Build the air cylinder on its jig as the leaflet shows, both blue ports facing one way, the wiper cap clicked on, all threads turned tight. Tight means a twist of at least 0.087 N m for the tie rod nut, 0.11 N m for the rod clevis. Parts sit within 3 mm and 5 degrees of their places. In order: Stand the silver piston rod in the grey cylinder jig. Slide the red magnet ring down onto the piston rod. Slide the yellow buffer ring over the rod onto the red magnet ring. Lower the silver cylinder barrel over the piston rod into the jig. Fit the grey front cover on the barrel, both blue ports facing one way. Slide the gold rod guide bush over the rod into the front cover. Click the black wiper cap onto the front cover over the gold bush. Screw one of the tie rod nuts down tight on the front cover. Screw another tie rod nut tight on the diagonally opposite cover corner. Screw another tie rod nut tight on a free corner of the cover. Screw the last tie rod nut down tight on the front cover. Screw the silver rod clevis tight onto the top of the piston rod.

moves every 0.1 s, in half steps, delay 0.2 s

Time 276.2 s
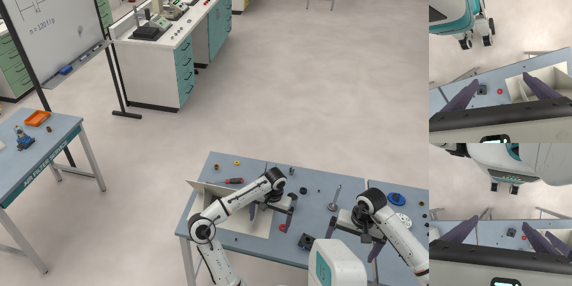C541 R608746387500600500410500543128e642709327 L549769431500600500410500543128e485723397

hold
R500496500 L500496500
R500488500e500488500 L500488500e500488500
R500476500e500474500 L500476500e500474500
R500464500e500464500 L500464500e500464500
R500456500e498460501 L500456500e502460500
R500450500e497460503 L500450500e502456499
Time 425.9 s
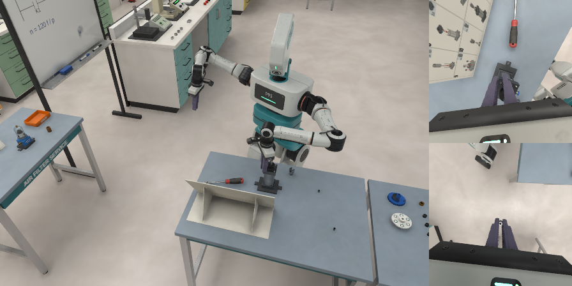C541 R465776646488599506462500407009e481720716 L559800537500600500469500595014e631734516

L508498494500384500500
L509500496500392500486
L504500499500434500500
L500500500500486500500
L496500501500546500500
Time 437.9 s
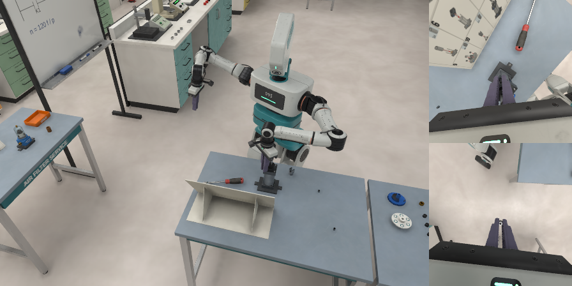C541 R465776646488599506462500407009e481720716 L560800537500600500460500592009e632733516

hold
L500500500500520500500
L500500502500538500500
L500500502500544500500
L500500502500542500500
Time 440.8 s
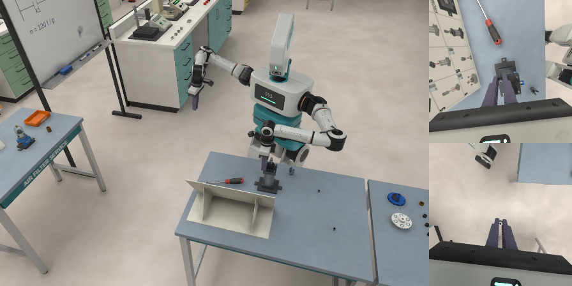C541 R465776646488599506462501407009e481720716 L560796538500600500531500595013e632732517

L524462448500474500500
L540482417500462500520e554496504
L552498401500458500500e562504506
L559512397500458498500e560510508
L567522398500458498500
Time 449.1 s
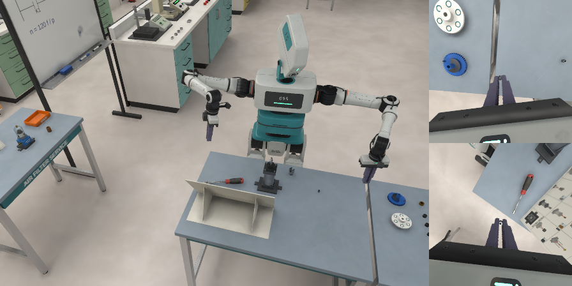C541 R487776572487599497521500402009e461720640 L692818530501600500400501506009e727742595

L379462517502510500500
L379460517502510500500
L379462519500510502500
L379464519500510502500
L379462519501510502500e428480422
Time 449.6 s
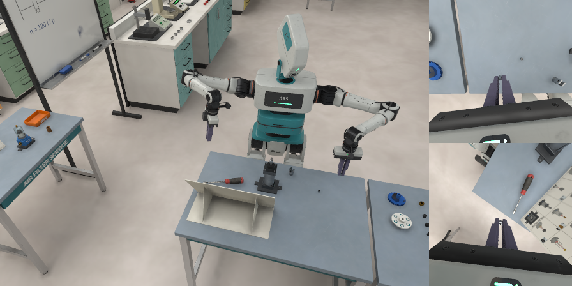C541 R487776572487599497521500402009e461720640 L658807535501600500401501516009e719741578

L379462519502510500500
L381464520500510500500
L379466519500510502500
L379466517500510502500
L379468519501510502500
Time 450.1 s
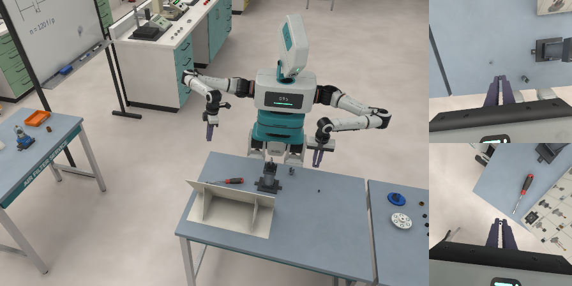C541 R487776572487599497521500402009e461720640 L624797541501600500403501525009e696736556

L375470518500510502500
L379476519500512502500
L396488517500512502500e400482489
L417500512500510502500
L449512507500506502500
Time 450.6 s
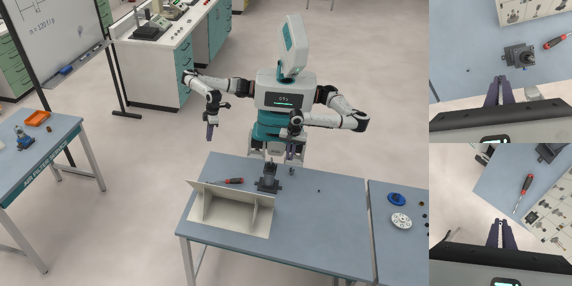C541 R487776572487599497521500402009e461720640 L590789546501600500406501535009e664730545

L479522503
L494518499500502502500
L498510500
hold
L500502500
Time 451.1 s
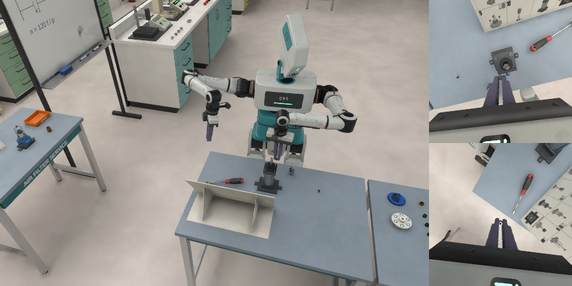C541 R487776572487599497521500402009e461720640 L577791548501600500408501540009e652730544

hold
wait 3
L502502500
hold
hold
hold
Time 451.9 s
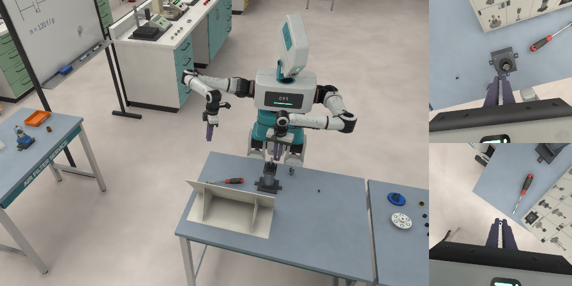C541 R487776572487599497521500402009e461720640 L577792548501600500408501540009e652731544

L500512498
L499524496
L499528498
L500524500
L500520500
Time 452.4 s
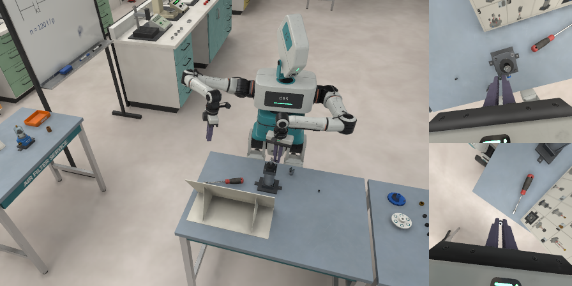C541 R487776572487599497521500402009e461720640 L577796547501600500408501540009e652733544

L500516500500508502500
L502508499500548500500
L505502497500592498500
L505502497500610500500
L505502497500614500500
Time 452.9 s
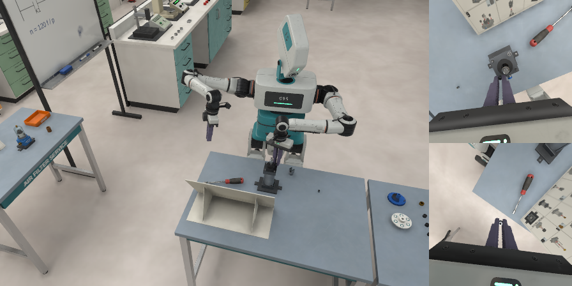C541 R487776572487599497521500402009e461720640 L578800547500600500422501562009e652735544

L503502497500614500500
L501502496500606498500
L500502498500566498500
L501502502500524500500
L501502502
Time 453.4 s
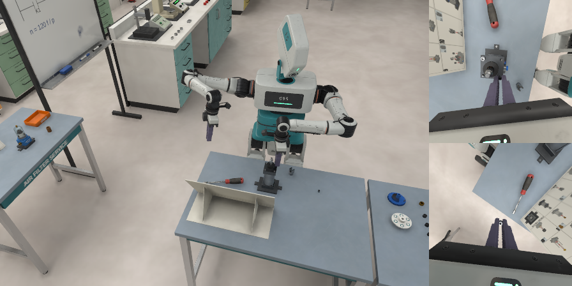C541 R487776572487599497521500402009e461720640 L578800545500600499512500599009e653736543

hold
L501502502500498498510
L501502502500498498505
L501502504500492500500
L501500504500456500500
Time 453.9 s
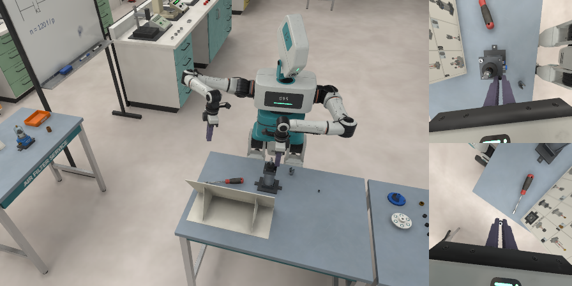C541 R487776572487599497521500402009e461720640 L578800545500600499516501599010e653737543

L501500504500418500500
L501502506500402500500
L499502506500400500500
L497500505500400500500
L495500505500398500500
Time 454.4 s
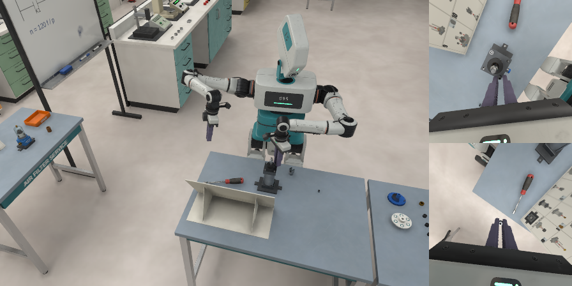C541 R487776572487599497521500402009e461720640 L578800547500600500456501590014e653736543

L495500505500398500500e494492501
L495500503500406500486
L496500501500444500500
L498500500500490500500
L504500499500546500500
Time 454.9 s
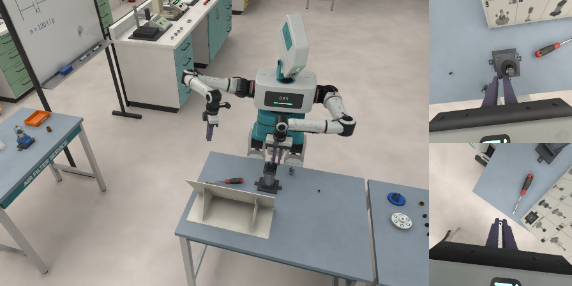C541 R487776572487599497521500402009e461720640 L577800548501600500402501521014e652735544

L507500497500594500500
L507500496500614500500
L506500493502616500500
L504500493500616500500
L502500492500616500500
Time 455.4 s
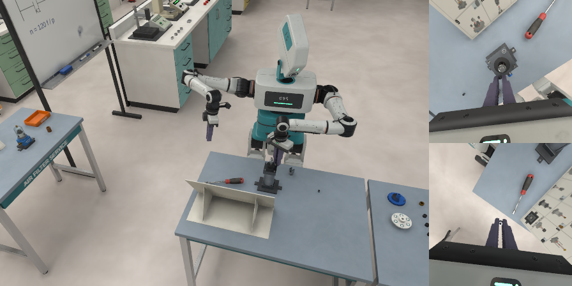C541 R487776572487599497521500402009e461720640 L578800547500600500446500584010e653736543

L500500492500616500500
L499500494500608500510
L499500496500566500504
L500500500500514500500
L501500504500454500500
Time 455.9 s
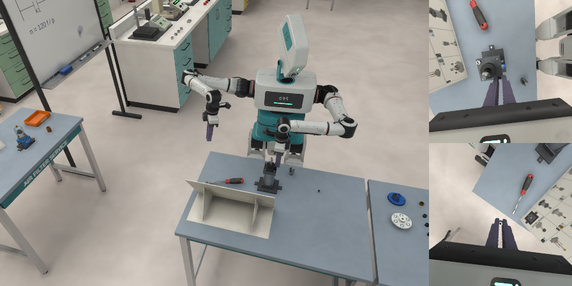C541 R487776572487599497521500402009e461720640 L579800545500600500535500594010e654737543

L500500508500406500500
L500500508500386500500e502490500
L498500508500384500500e502490500
L496500507500384500500e494494501
L494500507500384500500e494492501
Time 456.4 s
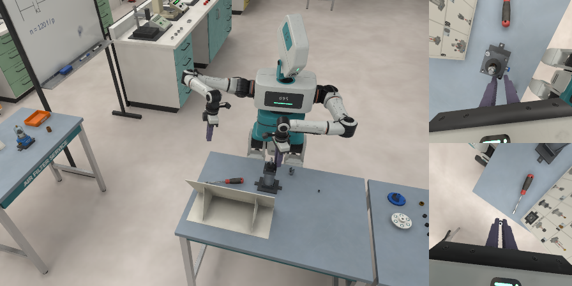C541 R487776572487599497521500402009e461720640 L579800546500600500469500595015e654737543

L492500506500384500500
L493500504500392500486
L496500501500434500500
L498500500500486500500
L503500497500546500500
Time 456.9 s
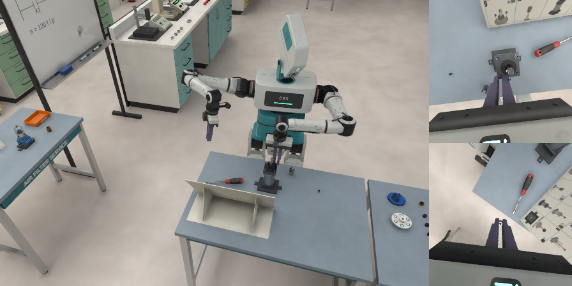C541 R487776572487599497521500402009e461720640 L577800548500600500402500522009e652735544

L507500496500594500500
L508500494500614500500
L506500493500616500500
L504500493500616500500
L502500492500616500500
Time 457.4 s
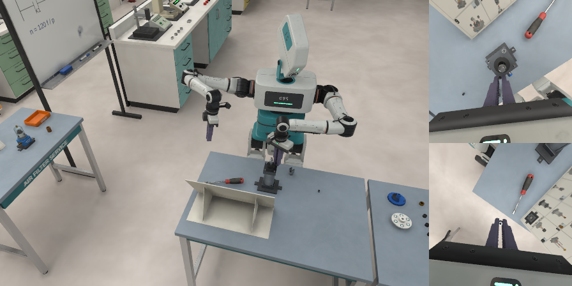C541 R487776572487599497521500402009e461720640 L578800547501600500437500578009e653736543

L498500491500616502500
L497500493500608500510
L497500495500566500505
L498500500502522500500
hold
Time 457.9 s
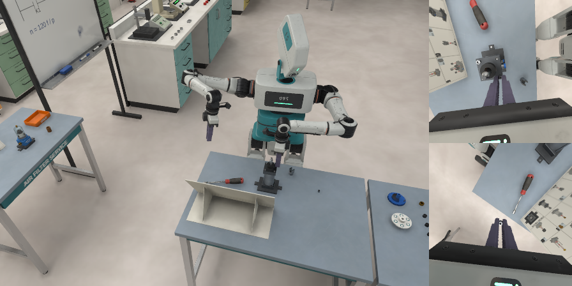C541 R487776572487599497521500402009e461720640 L579800545501600500535500594009e653737543

L498500501500500502500
hold
L502500500
hold
hold
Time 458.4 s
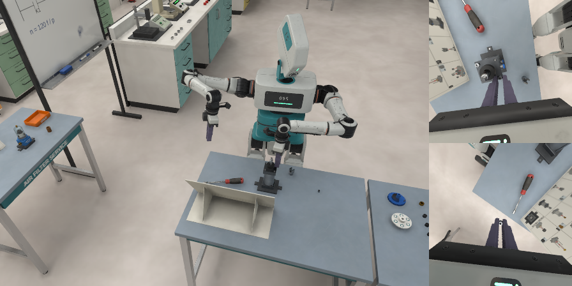C541 R487776572487599497521500402009e461720640 L578800545500600500539500592014e654737543

hold
L501500502500450498500
L501500506500400498500
L500500508500386500500
L498500508500384500500
L496500507500384500500
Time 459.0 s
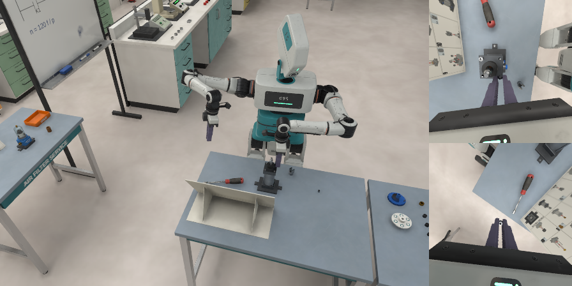C541 R487776572487599497521500402009e461720640 L579800546501600500502500600014e653737543

L494500507500384500500e496488501
L493500504498384500500
L493500504498392500486
L495500503500434500500
L500498500500486500500
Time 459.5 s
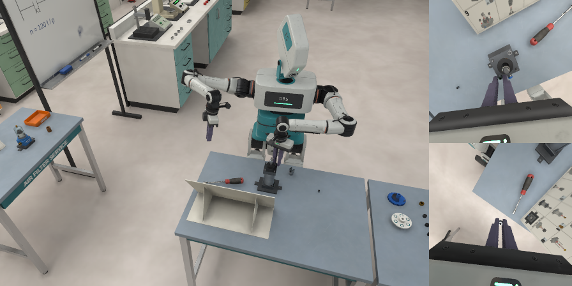C541 R487776572487599497521500402009e461720640 L578800547500600500411501546014e652735544

L505498497500546500500
L509500496500594500500
L508500494500614500500
L508500492500616500500
L506500491500616500500
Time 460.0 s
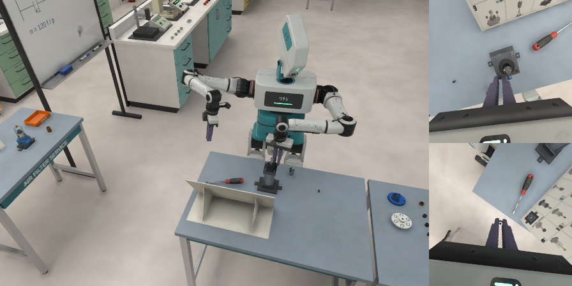C541 R487776572487599497521500402009e461720640 L578801548500600500415500552010e653735544

L504500491500616500500
L502500490500616500500
L500498490500608500510
L499498494500566500504
L500498498500514500500
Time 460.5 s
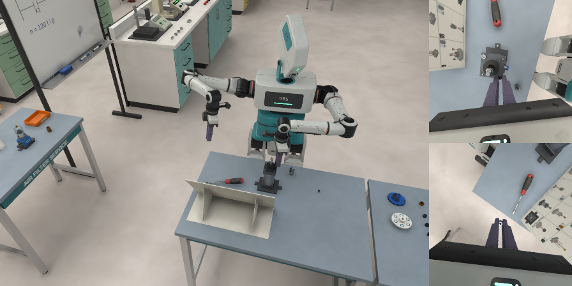C541 R487776572487599497521500402009e461720640 L579801545500600500520500598010e654738543

L501498502500452500500
L503498507500404500500
L500500510500386498500
L498500510500384498500
L496500507500384500500
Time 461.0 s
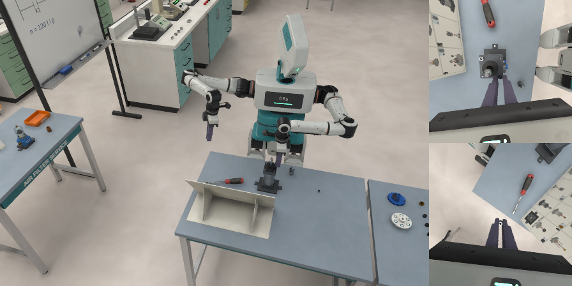C541 R487776572487599497521500402009e461720640 L579800545500600500502500600014e654737543

L494500507498384500500e494490501
L492500506498384500500e494488501
L491500504500392500486e494492501
L495502503500434500500e494496501
L500500500500486500500
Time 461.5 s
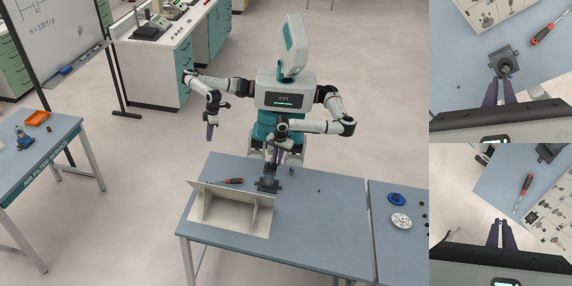C541 R487776572487599497521500402009e461720640 L578800548500600500411501546014e652735544

L505500497500546500500
L509500496500594500500
L510500494500614500500
L508500492500616500500
L506500491500616500500
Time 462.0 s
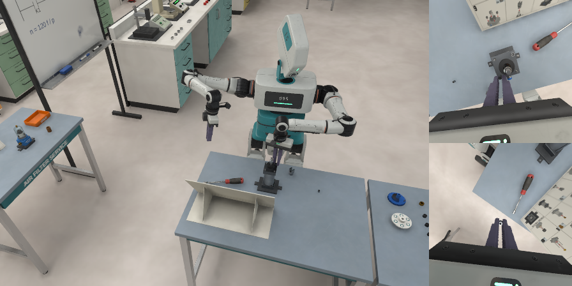C541 R487776572487599497521500402009e461720640 L578800548500600500415500552010e653735544

L504500491500616500500
L502500490500616500500
L500500490500608500510
L501500494500566500504
L500500498500522500500
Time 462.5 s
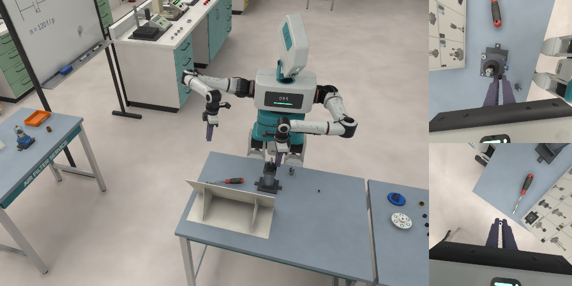C541 R487776572487599497521500402009e461720640 L579800545500600500510500600010e654737543

hold
hold
L500500500
hold
hold
hold
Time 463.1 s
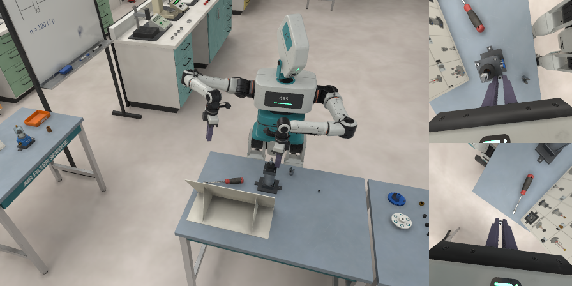C541 R487776572487599497521500402009e461720640 L579800545500600500539500592014e654738543

L501500504500450500500
L500500508500400500500
L500500508500386500500
L498500508500384500500
L496500509500384500500e494490501
L494500509500384500500e494488501
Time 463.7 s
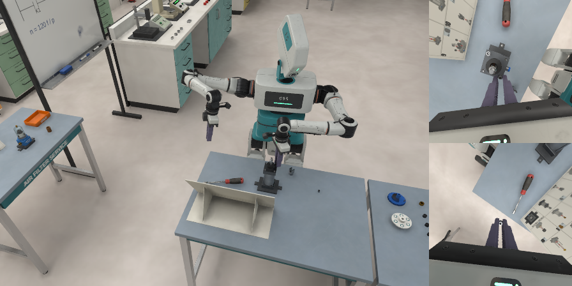C541 R487776572487599497521500402009e461720640 L579801546500600500459500591014e654737543

L492498506500384500500e487488501
L493500504500392500486
L496500501500434500500
L498500500500486500500
L502500499500546500500
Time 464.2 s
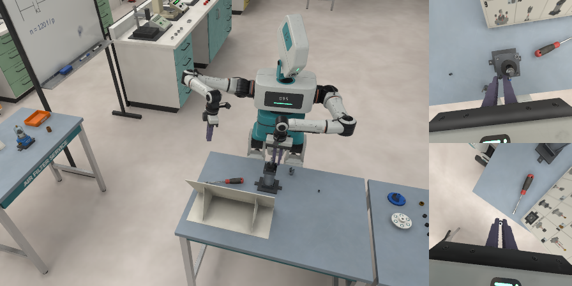C541 R487776572487599497521500402009e461720640 L577800548500600500402500519014e652735544

L507500496500594500500
L508500494500612500500
L508500494500616500500
L506500493500616498500
L504500491500616498500
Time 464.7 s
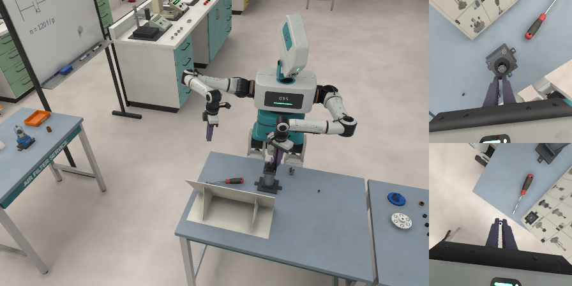C541 R487776572487599497521500402009e461720640 L578800547500600500437500578010e653736543

L502500490500616500500
L502500492500608500510
L501500494500566500504
L502500499500514500500
L503500503500452500500
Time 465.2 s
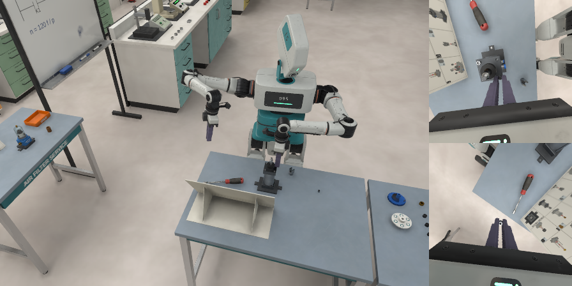C541 R487776572487599497521500402009e461720640 L578800545500600500538500593010e653737543

L503500507500404500500
L498500508500386500500
L496500507500384500500
L496500509500384500500
L494500509500384500500
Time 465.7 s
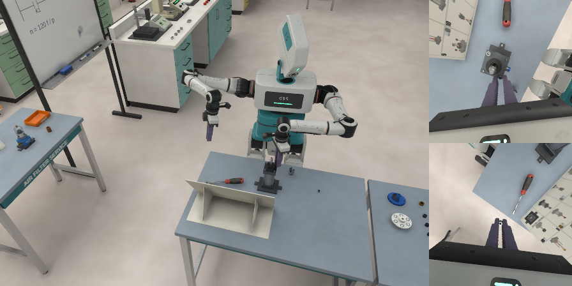C541 R487776572487599497521500402009e461720640 L579800546500600500469500595014e654737543

L492500506500384500500e494490501
L493500503500392500486e496486501
L496500501500434500500
L498500500500486500500
L502498499500546500500
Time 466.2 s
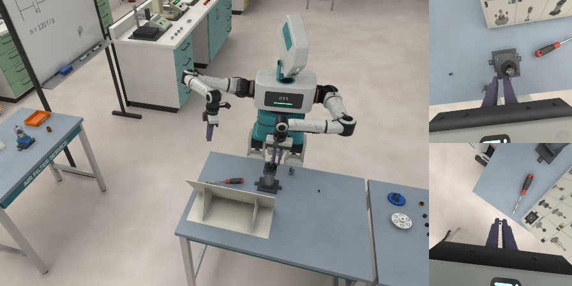C541 R487776572487599497521500402009e461720640 L577801548500600500402500521014e652735544

L507500497500594500500
L507500496500614500500
L508500494500616500500
L506500491500616500500
L504500491500616500500
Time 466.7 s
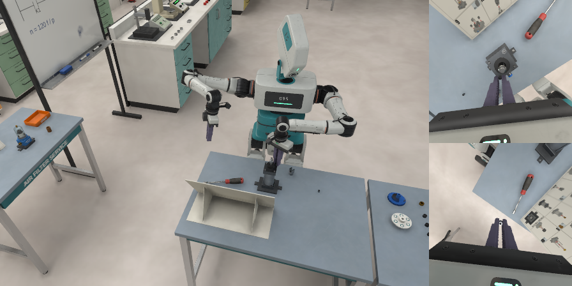C541 R487776572487599497521500402009e461720640 L578801547500600500446500584009e653736543

L502500490500616500500
L500500492500608500510
L499500494500566500505
L500500498500522500500
hold
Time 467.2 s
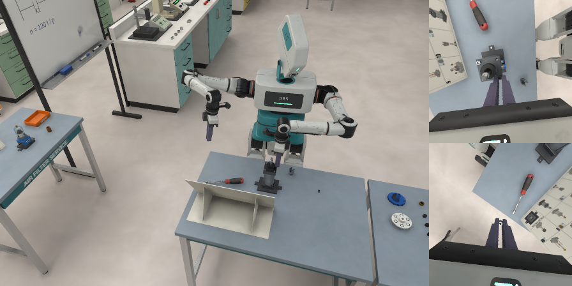C541 R487776572487599497521500402009e461720640 L578801545500600500535500594009e654737543

L500500500
hold
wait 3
L501500504500450500500
L502500509500400500500
L500498508500386500500
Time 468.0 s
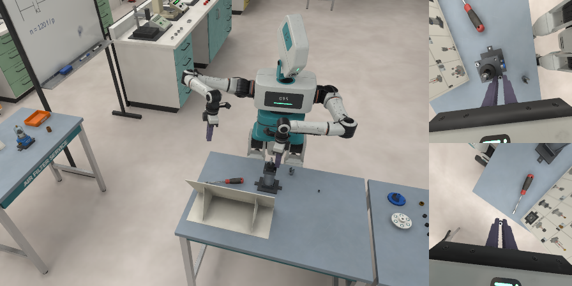C541 R487776572487599497521500402009e461720640 L579801545500600500533500594014e654737543

L498498508500384500500
L496500509500384500500
L494500509500384500500
L492500506500384500500e487486501
L491500504500392500486
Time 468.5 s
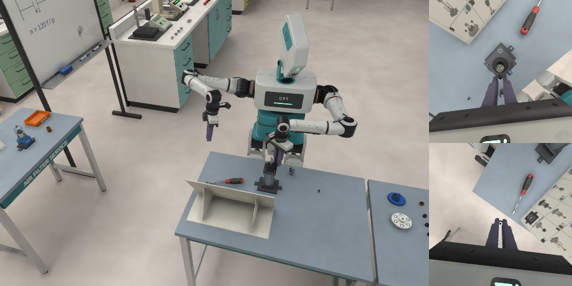C541 R487776572487599497521500402009e461720640 L578800547500600500431500572014e653737543

L496500501500434500500
L500500498500486500500
L505500497500546500500
L507500496500594500500
L508500494500612500500
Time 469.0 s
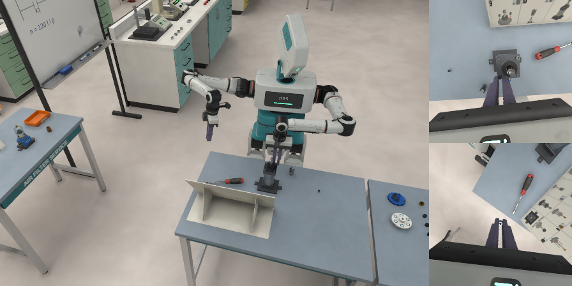C541 R487776572487599497521500402009e461720640 L577800548500600500403500525010e652735544

L506500493500616500500
L504500491500616500500
L502500490500616500500
L500500490500616500500
L500500492500608500510
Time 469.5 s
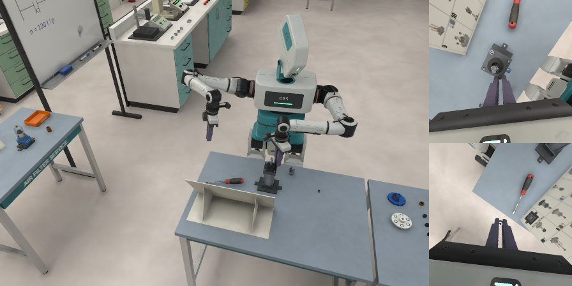C541 R487776572487599497521500402009e461720640 L579800546500600500477500597010e653736543

L499500494500566500504
L500500498500514500500
L501500504500454500500
L500500508500406500500
L500500510500386500500
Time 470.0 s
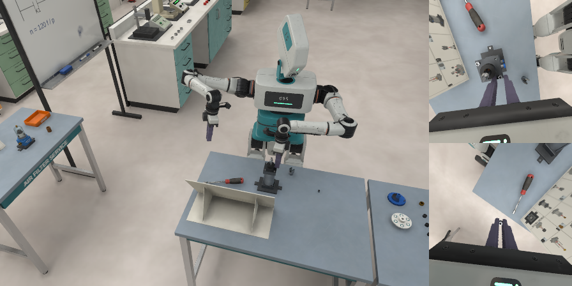C541 R487776572487599497521500402009e461720640 L579800545500600500531500595020e654737543

L498500510500384500500
L496500507500384500500
L494500507500384500500
L492500506500384500500
L493498504500392500486e489484502
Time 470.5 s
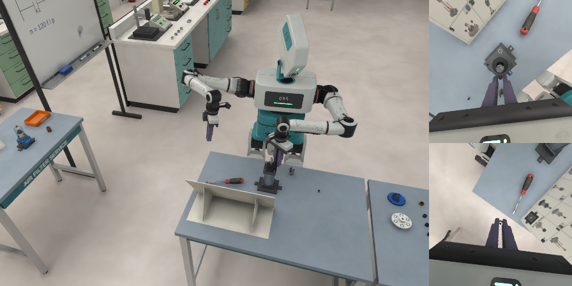C541 R487776572487599497521500402009e461720640 L578800547500600500423500564014e653736543

L496498501500434500500
L500500500500486500500
L502500499500546500500
L507500496500594500500
L508500494500612500500
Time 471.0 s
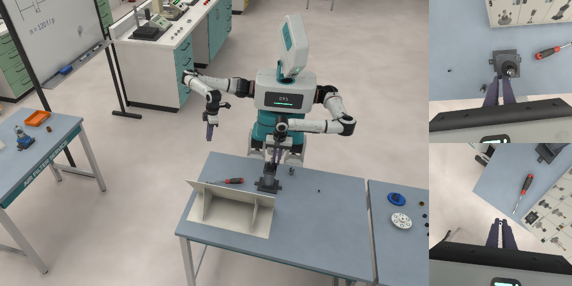C541 R487776572487599497521500402009e461720640 L577800548500600500406500534010e652735544

L506500493500616500500
L504500491500616500500
L504500491500616500500
L500500490500616500500
L500500492500608500510
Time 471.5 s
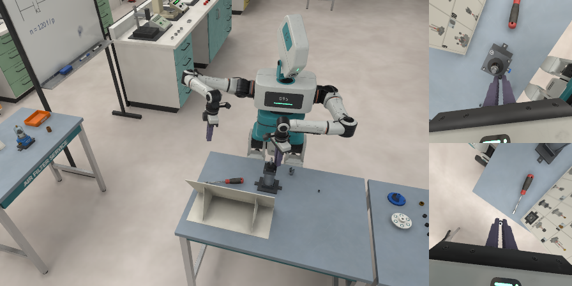C541 R487776572487599497521500402009e461720640 L579800546500600500477500597010e653736543

L499500494500566500504
L500500498500522500500
hold
hold
hold
